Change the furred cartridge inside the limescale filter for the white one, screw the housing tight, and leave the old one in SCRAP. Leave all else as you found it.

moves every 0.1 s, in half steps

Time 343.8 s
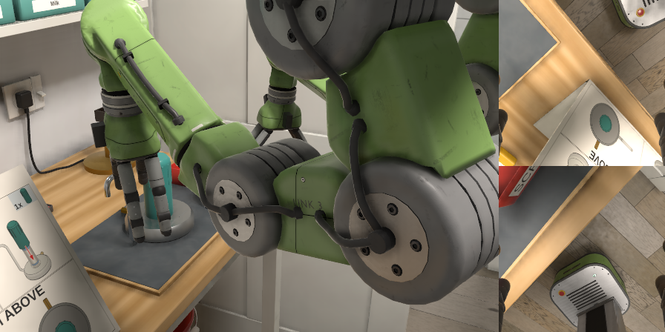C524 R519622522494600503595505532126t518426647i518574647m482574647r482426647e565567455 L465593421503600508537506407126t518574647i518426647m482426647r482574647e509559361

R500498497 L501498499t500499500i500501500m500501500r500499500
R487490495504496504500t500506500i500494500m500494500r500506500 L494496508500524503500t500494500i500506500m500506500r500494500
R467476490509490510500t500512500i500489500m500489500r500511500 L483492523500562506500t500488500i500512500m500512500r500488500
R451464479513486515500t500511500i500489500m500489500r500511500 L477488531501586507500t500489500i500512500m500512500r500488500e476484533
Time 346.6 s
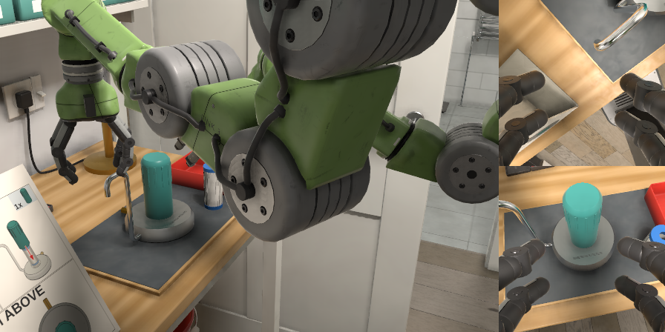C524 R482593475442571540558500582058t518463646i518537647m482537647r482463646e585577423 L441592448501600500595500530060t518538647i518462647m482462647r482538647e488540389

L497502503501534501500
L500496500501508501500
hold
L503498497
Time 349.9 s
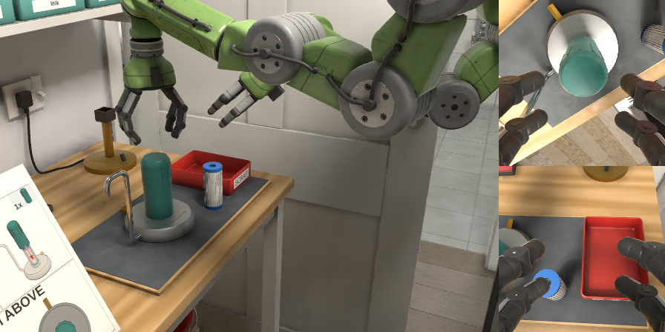C524 R492592526434571526537500593058t518463646i518537647m482537647r482463646e604578500 L457591491500600500589500545060t518538647i518462647m482462647r482538647e518541445

L503500501
hold
hold
hold
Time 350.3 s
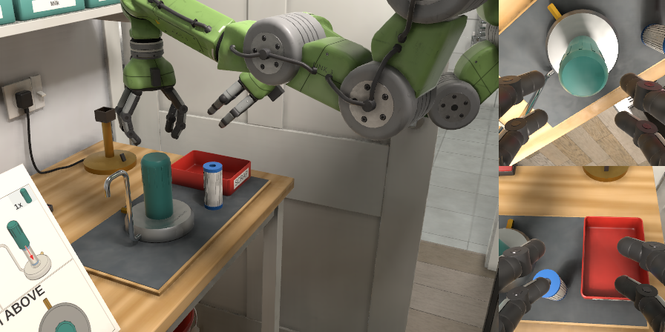C524 R492593527434571526537501593058t518463646i518537647m482537647r482463646e604578500 L457592492500600500589500545060t518538647i518462647m482462647r482538647e518541445

hold
hold
L502526499500512500500t500498500i500502500m500502500r500498500
L502556504500524500500t500496499i500506499m500506499r500494499
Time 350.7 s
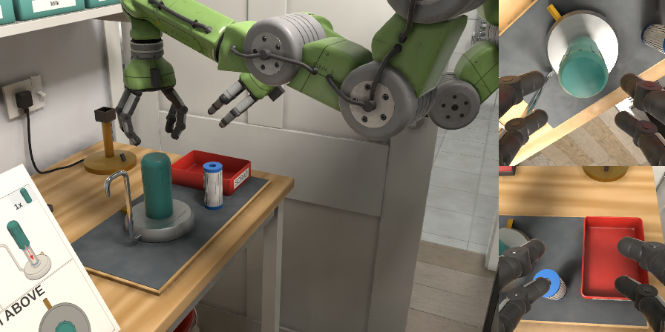C524 R492592526434571526537500593058t518463646i518537647m482537647r482463646e604578500 L457594492500600500591500542060t518538647i518462647m482462647r482538647e518542445

L502572504500530500500t500498500i500502500m500502500r500498500
L501572502501532502500
L503566501501530502500e502522499
L504552498500526500500
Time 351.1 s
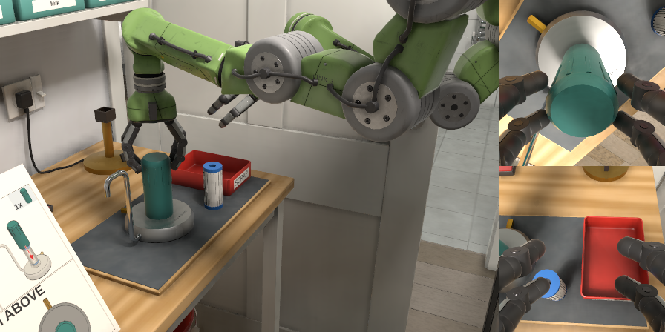C524 R492593527434571526537501593058t518463646i518537647m482537647r482463646e604578500 L457609493500600499598500520055t518536647i518465647m482465647r482535647e518548445

L503528496500516500500
Le501484497
L502498499503500501500
hold
